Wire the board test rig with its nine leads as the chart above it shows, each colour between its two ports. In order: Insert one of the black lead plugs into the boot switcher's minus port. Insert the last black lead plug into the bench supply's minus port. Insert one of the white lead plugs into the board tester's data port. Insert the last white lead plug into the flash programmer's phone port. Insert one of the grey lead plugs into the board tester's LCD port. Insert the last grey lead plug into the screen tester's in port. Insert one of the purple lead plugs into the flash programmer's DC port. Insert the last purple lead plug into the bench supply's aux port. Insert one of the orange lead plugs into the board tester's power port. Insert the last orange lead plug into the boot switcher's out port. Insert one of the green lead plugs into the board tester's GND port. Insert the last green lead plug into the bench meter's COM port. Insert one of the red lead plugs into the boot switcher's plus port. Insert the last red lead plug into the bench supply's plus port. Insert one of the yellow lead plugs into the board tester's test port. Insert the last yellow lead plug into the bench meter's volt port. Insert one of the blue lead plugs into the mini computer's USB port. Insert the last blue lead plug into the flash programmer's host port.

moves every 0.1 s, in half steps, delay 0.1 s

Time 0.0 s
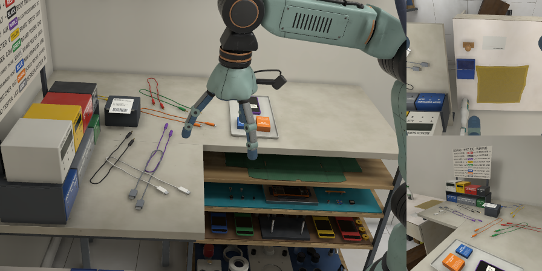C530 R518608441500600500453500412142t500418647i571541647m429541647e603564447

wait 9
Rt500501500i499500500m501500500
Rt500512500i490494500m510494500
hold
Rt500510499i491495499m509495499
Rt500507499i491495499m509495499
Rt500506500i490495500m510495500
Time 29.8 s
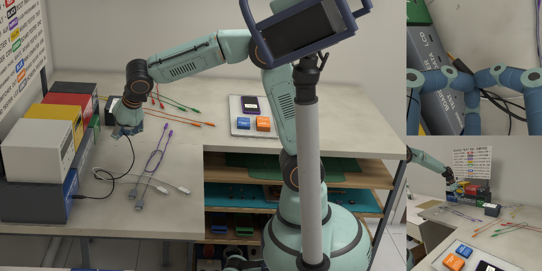C530 R448673542470591529561542432001t500492630i509502633m492502633e550588524

R502478414498448510500
R501476412501448511500
R499476413504450512500
R499478413504454513500
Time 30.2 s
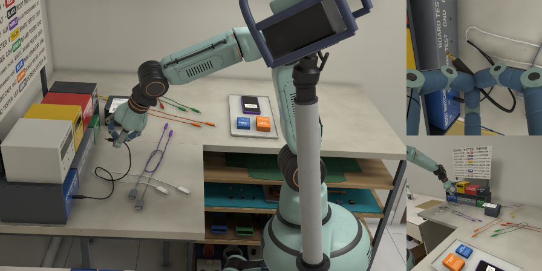C530 R448668523454587516578548461001t500492630i509502633m492502633e559585523

R499478413505456515500
R498478411507458514500
R498478411507462514500
R484490428506468513500
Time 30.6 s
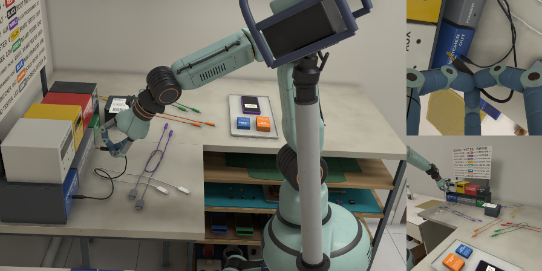C530 R447663503442581504580558489001t500492630i509502633m492502633e564584524

R462506452506474513500t500506497i485494489
R452518475504482509500
R459518489
R475514499
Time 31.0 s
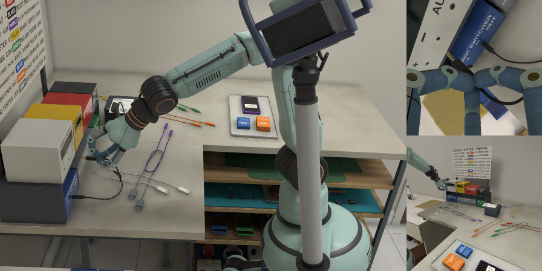C530 R439665495437578499577563503001t500492630i508502633m492502633e556586521

hold
R498500501499500503500
hold
hold
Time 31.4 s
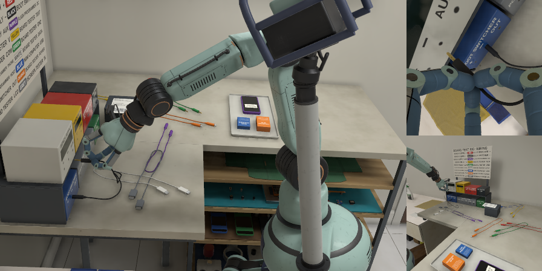C530 R437666496436577498577564502001t500492630i508502633m492502633e555586521

R496498502t500507496i484493487m516493487
R490496503501500497500m517493487
R484496504500500496500
R481496503t500507495i483493486m517493486
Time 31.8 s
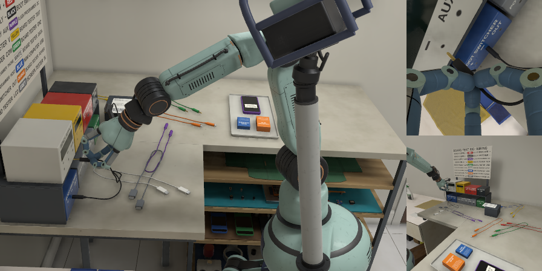C530 R435665496437578498578563502001t500492630i508502633m492502634e554587521

R487500502501500497500
R493502499
R495504498
R494504496
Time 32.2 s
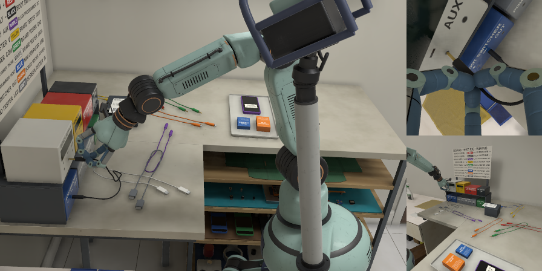C530 R433665496438579499579562503001t500492630i508502633m492502634e551588520

R495502498
R496500500
R496500500
R494498501
